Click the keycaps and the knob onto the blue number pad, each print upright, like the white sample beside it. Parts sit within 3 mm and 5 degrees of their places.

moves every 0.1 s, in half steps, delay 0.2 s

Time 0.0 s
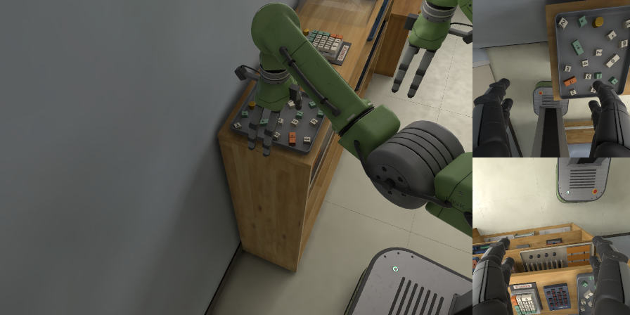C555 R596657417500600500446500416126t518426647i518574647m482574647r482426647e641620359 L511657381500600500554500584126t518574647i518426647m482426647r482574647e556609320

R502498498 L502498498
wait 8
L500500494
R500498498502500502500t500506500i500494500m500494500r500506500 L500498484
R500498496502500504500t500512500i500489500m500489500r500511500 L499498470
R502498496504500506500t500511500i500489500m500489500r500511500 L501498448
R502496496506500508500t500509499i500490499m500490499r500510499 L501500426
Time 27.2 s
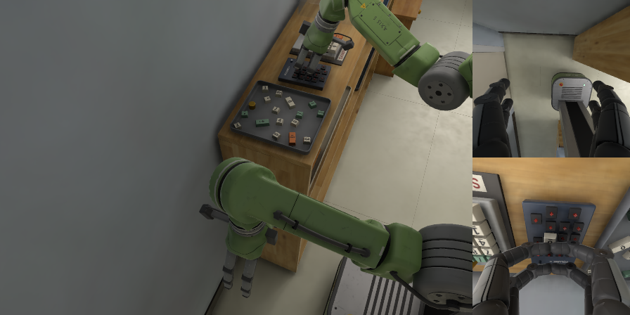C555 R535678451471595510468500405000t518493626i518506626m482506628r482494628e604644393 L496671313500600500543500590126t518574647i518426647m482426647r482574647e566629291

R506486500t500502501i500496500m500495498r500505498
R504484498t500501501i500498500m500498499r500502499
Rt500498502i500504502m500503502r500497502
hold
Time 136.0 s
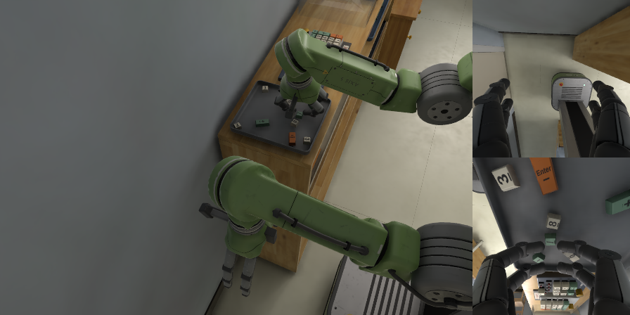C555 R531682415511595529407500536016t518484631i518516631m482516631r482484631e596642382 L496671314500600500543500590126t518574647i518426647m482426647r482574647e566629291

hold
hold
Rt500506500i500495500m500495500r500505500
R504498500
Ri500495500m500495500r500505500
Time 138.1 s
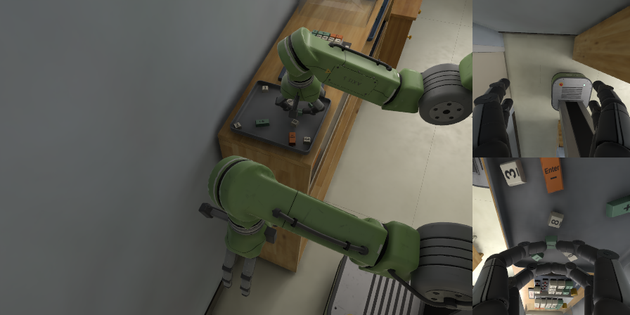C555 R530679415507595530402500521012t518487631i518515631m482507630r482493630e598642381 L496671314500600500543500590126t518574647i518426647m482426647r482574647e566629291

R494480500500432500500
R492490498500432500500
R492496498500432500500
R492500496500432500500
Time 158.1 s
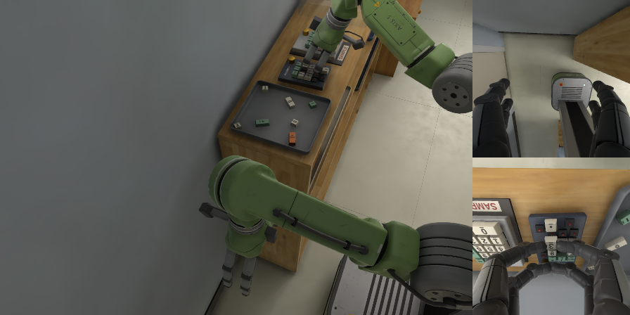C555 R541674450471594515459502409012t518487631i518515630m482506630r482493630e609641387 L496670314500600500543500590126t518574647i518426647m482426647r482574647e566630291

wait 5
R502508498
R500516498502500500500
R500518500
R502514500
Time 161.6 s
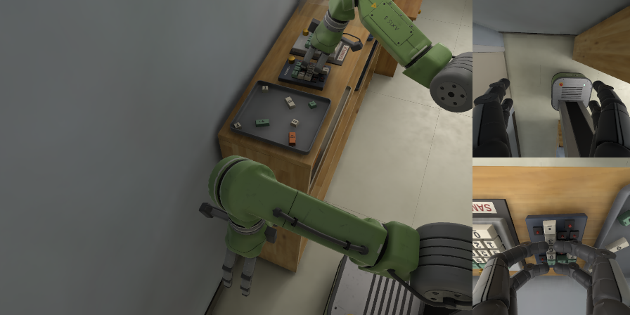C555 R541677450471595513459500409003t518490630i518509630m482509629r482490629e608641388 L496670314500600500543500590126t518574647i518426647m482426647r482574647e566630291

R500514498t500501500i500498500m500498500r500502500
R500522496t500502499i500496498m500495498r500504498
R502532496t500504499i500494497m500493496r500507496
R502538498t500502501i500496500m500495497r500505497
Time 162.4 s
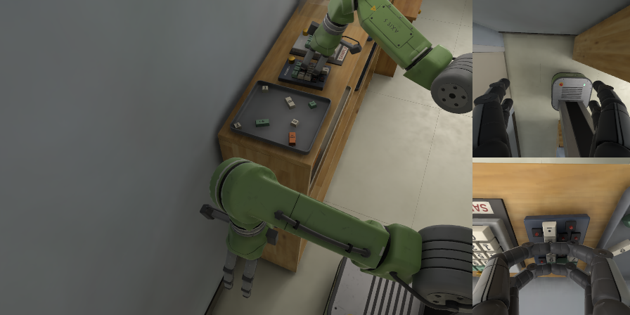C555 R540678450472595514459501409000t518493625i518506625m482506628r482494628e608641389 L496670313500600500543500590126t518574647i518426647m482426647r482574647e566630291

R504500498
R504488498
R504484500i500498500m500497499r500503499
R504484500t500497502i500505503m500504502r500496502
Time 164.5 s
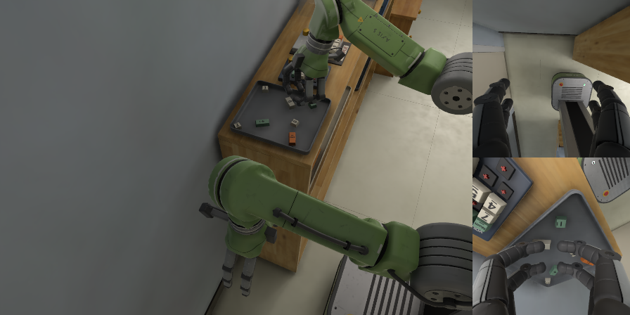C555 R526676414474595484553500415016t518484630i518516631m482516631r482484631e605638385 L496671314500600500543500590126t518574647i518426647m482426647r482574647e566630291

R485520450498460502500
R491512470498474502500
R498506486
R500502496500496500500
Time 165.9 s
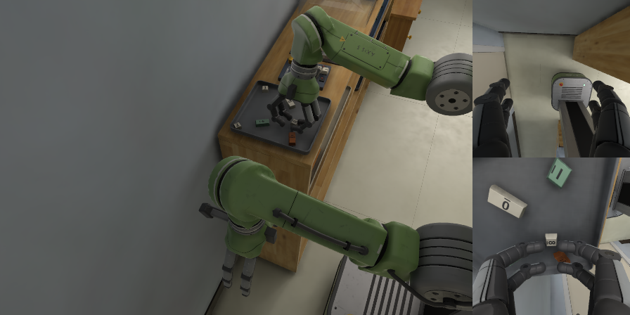C555 R522682399482595475581500442016t518484630i518516631m482516631r482484631e602638384 L496671314500600500543500590126t518574647i518426647m482426647r482574647e566630291

hold
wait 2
Rt500505500i500495500m500495500r500505500
hold
Rt500505500i500495500m500495500r500505500
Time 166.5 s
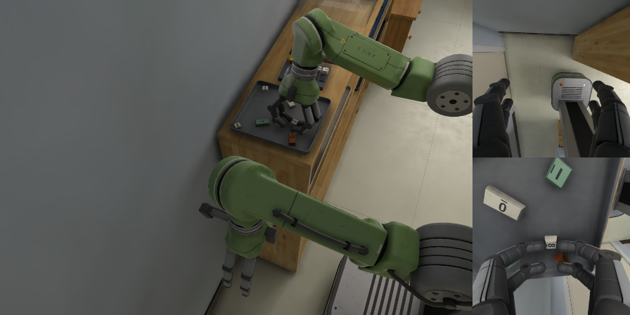C555 R522683399482595475581500442016t518484630i518516631m482516631r482484631e602639384 L496671314500600500543500590126t518574647i518426647m482426647r482574647e566630291

Rt500499500i500499500m500495500r500506500
Rt500499499m500495500r500505500
Ri500500499m500495500r500506500
Rt500501499i500498499m500499499r500501499
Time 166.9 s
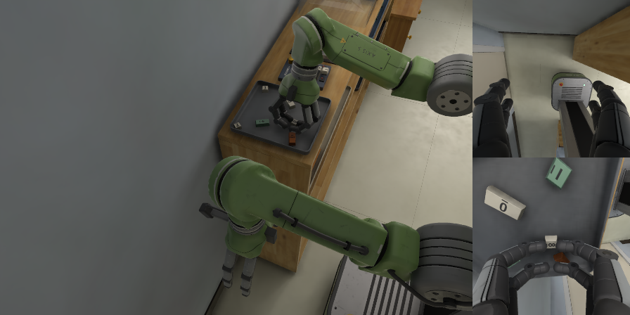C555 R522683399482595475581500442012t518486631i518514632m482509631r482491631e602639384 L496671314500600500543500590126t518574647i518426647m482426647r482574647e566630291

Rt500503498i500495497m500497497r500503497
R502498500t500503499
R502494500i500494498
R502492500m500498499
Rt500504498i500495498
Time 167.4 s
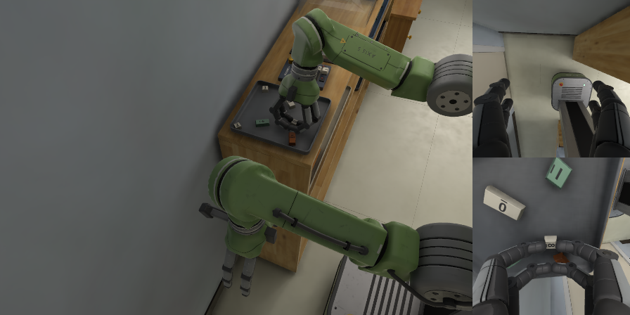C555 R522683399482595475581500442012t518486630i518514631m482507629r482494630e602639384 L496671314500600500543500590126t518574647i518426647m482426647r482574647e566630291

hold
hold
R500492500500510500500
R500482500500522500500
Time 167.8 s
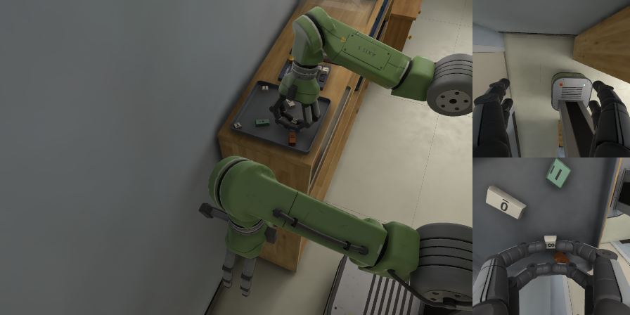C555 R522682399482595475581500442011t518486631i518513631m482507629r482494629e602638384 L496671314500600500543500590126t518574647i518426647m482426647r482574647e566630291

R498470502500540500500
R496464506500556500500
R496468506500566500500
R498478508500570500500
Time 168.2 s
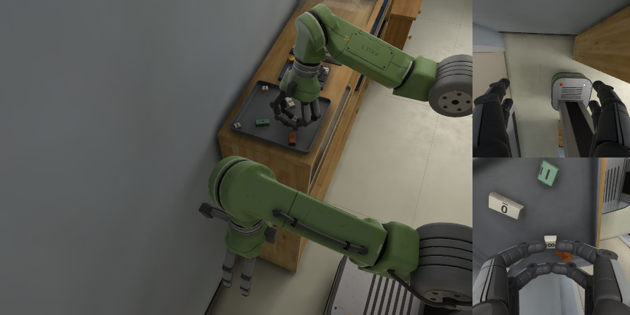C555 R521678400477595479567500426011t518486631i518514631m482507629r482494629e604639383 L496671314500600500543500590126t518574647i518426647m482426647r482574647e566630291

R498488508500570502500
R498496508500572502500
R500500510500572500500
R502500510500570500500
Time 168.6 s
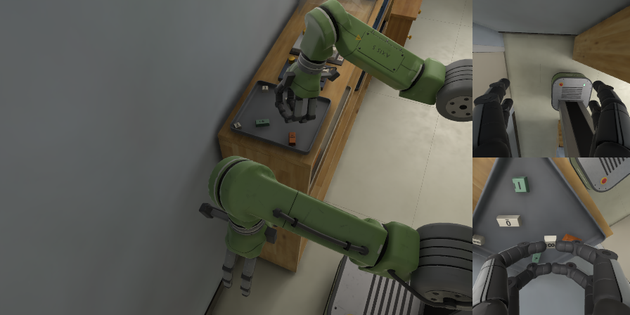C555 R520674402469595493523501403011t518486631i518514631m482507629r482494629e608641381 L496671314500600500543500590126t518574647i518426647m482426647r482574647e566630291

R502498510500570500500
R504498510500570500500
R506498520500572500500
R513500532502572500500
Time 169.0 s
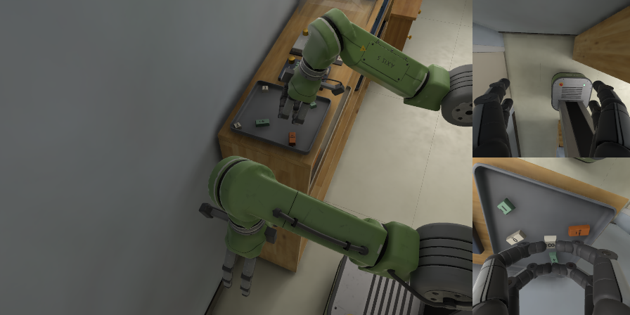C555 R520674405470595508478501402011t518486631i518514631m482507629r482494629e608642380 L496671314500600500543500590126t518574647i518426647m482426647r482574647e566630291

R519500552502570500500
R523498570500570500500
R526498580500570500500
R528500581502570500500
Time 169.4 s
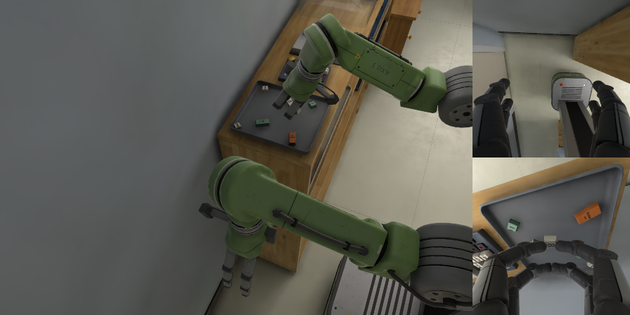C555 R523674414479595524428501431011t518486631i518514631m482507629r482494629e605642381 L496671314500600500543500590126t518574647i518426647m482426647r482574647e566630291

R528500579502570500500
R530498579502572500500
R529498577502572500500
R529498575500570500500
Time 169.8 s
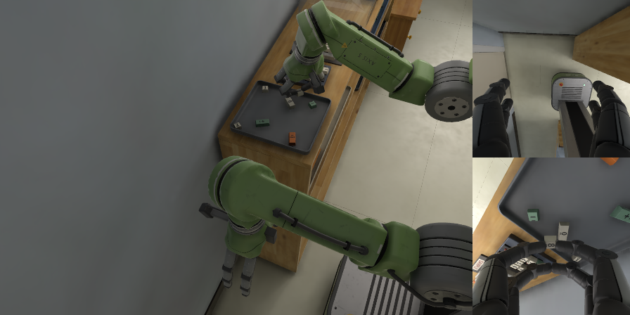C555 R529674431493595531403501475011t518486631i518514631m482507629r482494629e599641385 L496671314500600500543500590126t518574647i518426647m482426647r482574647e566630291

R527498567500564500500
R523496560502556500500
R517496542502540498500
R510496524500524500500
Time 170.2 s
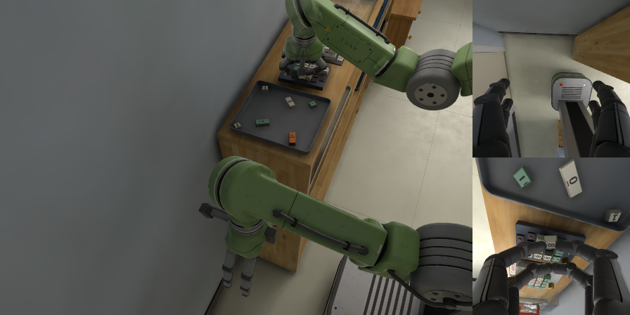C555 R534674445507595531402501519011t518486631i518514631m482507629r482494629e594639391 L496671314500600500543500590126t518574647i518426647m482426647r482574647e566630291

R506498510500510500500
R504498502500504500500
hold
hold
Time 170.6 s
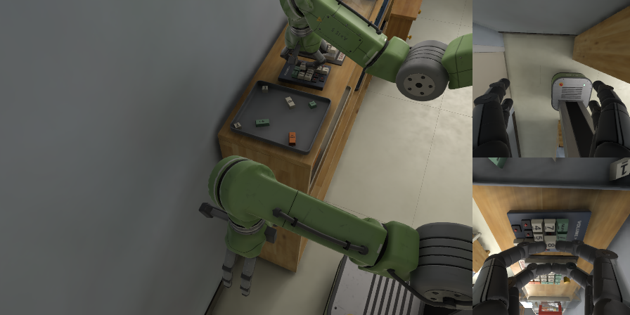C555 R537674452514595529408502540011t518486631i518514631m482507629r482494629e590637395 L496671314500600500543500590126t518574647i518426647m482426647r482574647e566630291

hold
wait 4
R502506500
R504514502502502502500
R504516502
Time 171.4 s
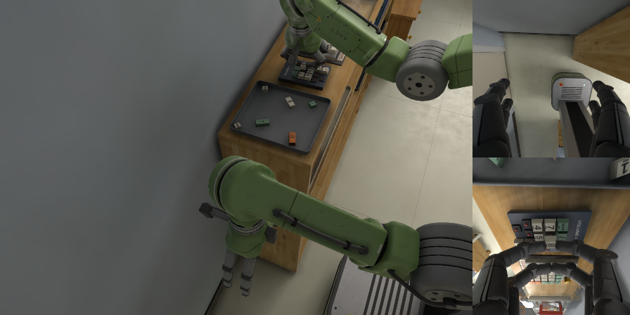C555 R537674452514595529408502540011t518486631i518514631m482507629r482494629e590637395 L496671314500600500543500590126t518574647i518426647m482426647r482574647e566630291

R502512500
R502506498
R502504498
hold
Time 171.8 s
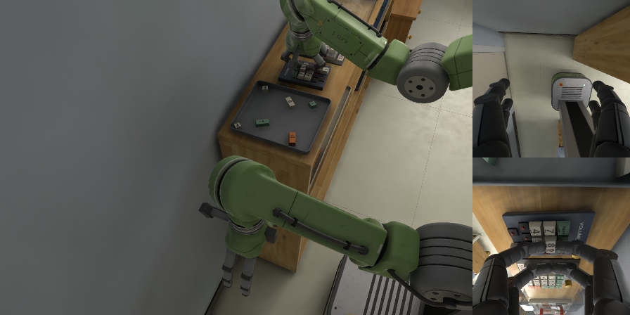C555 R537677452514595529409501541011t518486631i518514631m482507629r482494629e591639394 L496671314500600500543500590126t518574647i518426647m482426647r482574647e566630291

hold
Rt500503499i500496499
Rt500501500i500498500m500499500r500501500
Rt500499500i500501500m500501500r500499500
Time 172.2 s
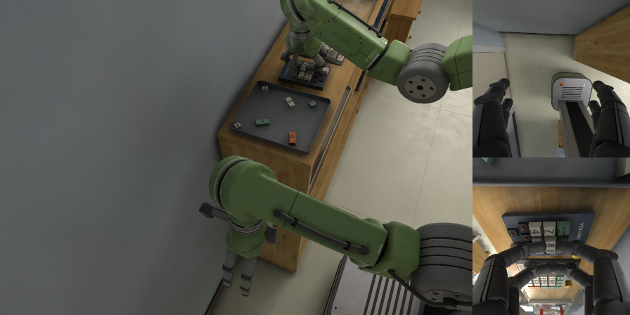C555 R537677452514595529409500541011t518486631i518514631m482507629r482494629e591639394 L496671314500600500543500590126t518574647i518426647m482426647r482574647e566630291

Rt500498500r500498500
Rt500497500i500503500m500502500r500498500
R502500496t500496500i500504500m500503500r500497500
R504496496t500496501i500505501m500504500r500497500
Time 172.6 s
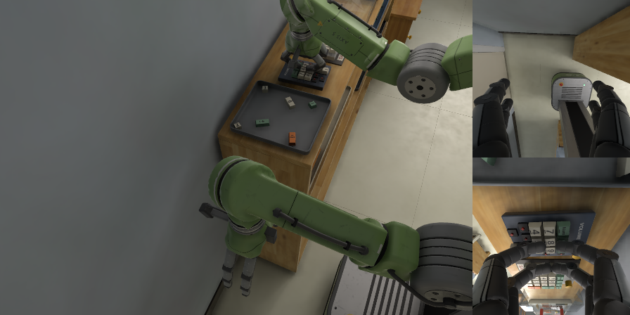C555 R537677452514595529409501541012t518485630i518514630m482508630r482492630e591639394 L496671314500600500543500590126t518574647i518426647m482426647r482574647e566630291

R504492498498500502500t500496501i500505501
R502492500t500498500i500502500m500503500r500497500
R502494500500500502500t500502500i500498500m500504501r500495501
hold
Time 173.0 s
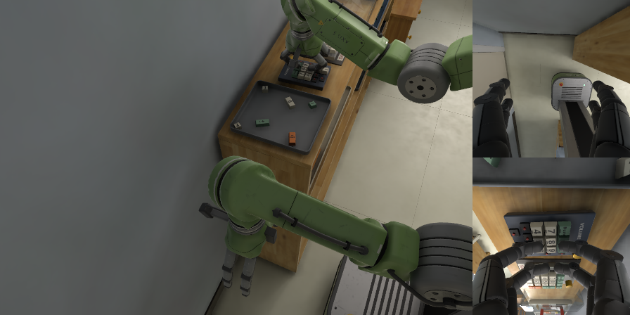C555 R537676452513595528409500541022t518481631i518519631m482511630r482489630e591639394 L496671314500600500543500590126t518574647i518426647m482426647r482574647e566630291

Rt500503500m500503501
hold
Rr500499500
Rt500503500i500497500m500497500r500503500
R500500500t500505500i500495500m500495500r500505500
R502502500t500505500i500495500m500495500
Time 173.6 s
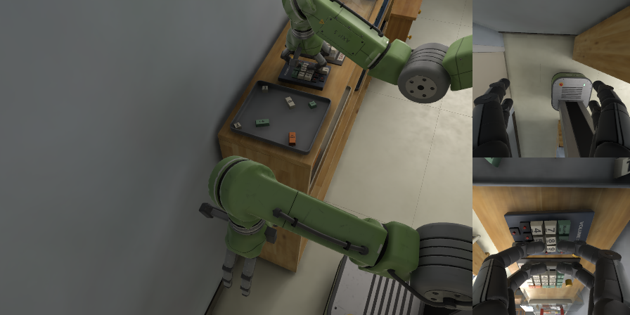C555 R537676452513595529409500541016t518484631i518516631m482515631r482485631e592639394 L496671314500600500543500590126t518574647i518426647m482426647r482574647e566630291

R502502500t500501499i500498499m500498499r500502499
R502502500t500503498i500495497m500495497r500505497
Rt500499500i500499500m500499500r500501500
R502502500498500500500t500501499i500496499m500497499r500503499
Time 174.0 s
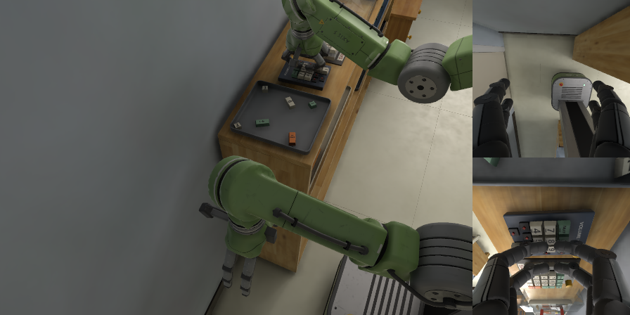C555 R537676452513595529409500541007t518489631i518512631m482511630r482489630e592639394 L496671314500600500543500590126t518574647i518426647m482426647r482574647e566630291

R502502500t500500501i500500502m500501502r500499502
R502504500500502500500t500501500i500499500m500499500r500501500
R502502500502510500500t500500501i500501501m500501501r500498501
R504504498500516500500t500500501i500502501
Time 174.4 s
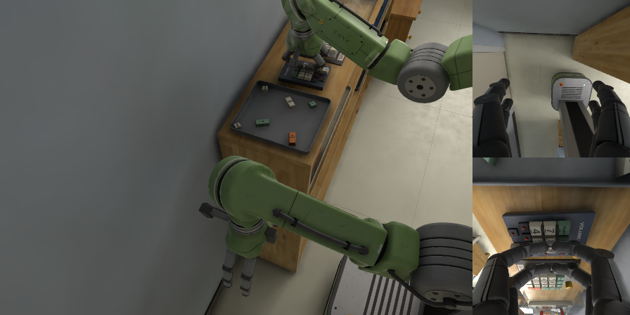C555 R537677452513595528409500541003t518490630i518509630m482509630r482492629e591639395 L496671314500600500543500590126t518574647i518426647m482426647r482574647e566630291

R504502498500514500500t500500502
Ri500503502
R502498500t500499502m500501500
R502492498
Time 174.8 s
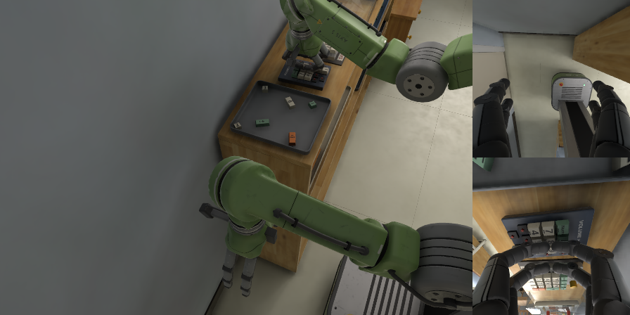C555 R537677452515595527413500549002t518491630i518509630m482509630r482490630e591638395 L496671314500600500543500590126t518574647i518426647m482426647r482574647e566630291

R502492498t501498501
Rt500499500
Ri500499499e498490502
hold
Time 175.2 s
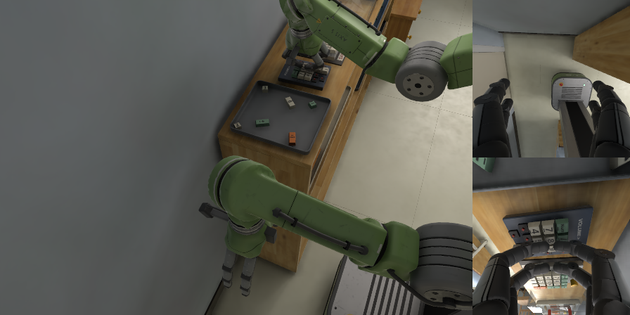C555 R537676452515595527413500549005t518490631i518511631m482510630r482490630e590638395 L496671314500600500543500590126t518574647i518426647m482426647r482574647e566630291

hold
hold
R502500500t500501499
R502502500i500499500m500499500r500501500
R502502500t500501500
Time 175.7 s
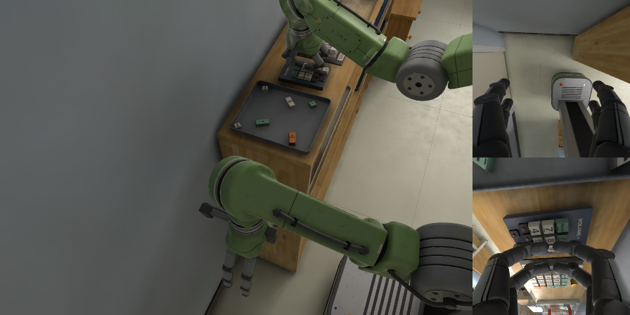C555 R537676452515595527413500549004t518490631i518510630m482510630r482490630e591637395 L496671314500600500543500590126t518574647i518426647m482426647r482574647e566630291

R504502500
R504504500
R504508500
R504516500
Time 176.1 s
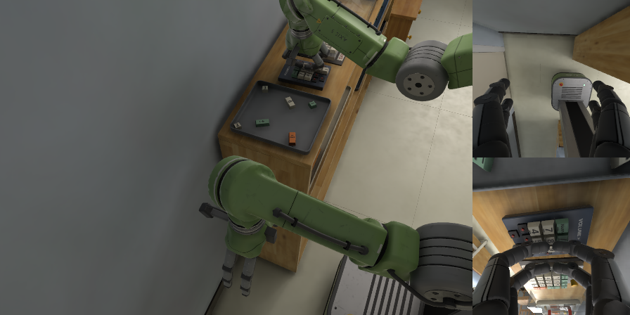C555 R538677452515595527413500549003t518491631i518509630m482509630r482491630e591638395 L496671314500600500543500590126t518574647i518426647m482426647r482574647e566630291

R504524500
R506532500i500501502
R508540500
R508538500t500497503i500502503m500499499r500501499
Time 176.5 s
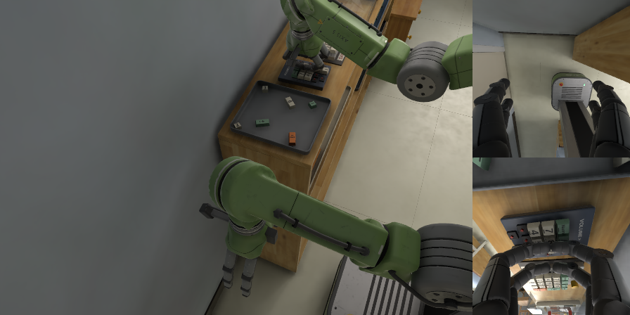C555 R538678452514595527413499549000t518493628i518507628m482509630r482491630e591638395 L496670313500600500543500590126t518574647i518426647m482426647r482574647e566630291

Rt500499503i500499502m500496498r500504498
R506526498t500500503i500496501m500493496r500507496
R504514498t500501503i500495501m500493496r500507496
R502500498
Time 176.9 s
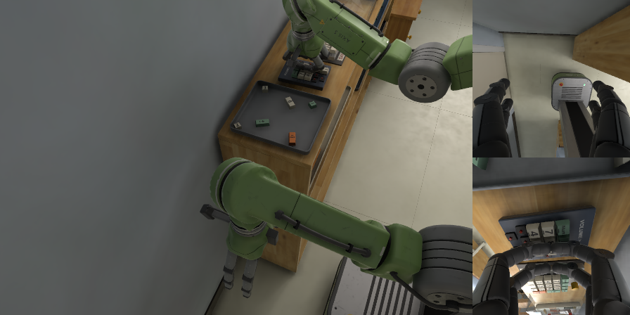C555 R538678452513595527413498548000t518493625i518507625m482508630r482492630e591639395 L496670313500600500543500590126t518574647i518426647m482426647r482574647e566630291

R502488498r500505498
R502484498502500498500t500502501
R502484496t500498503i500504503m500503502r500497502
Rt500498502
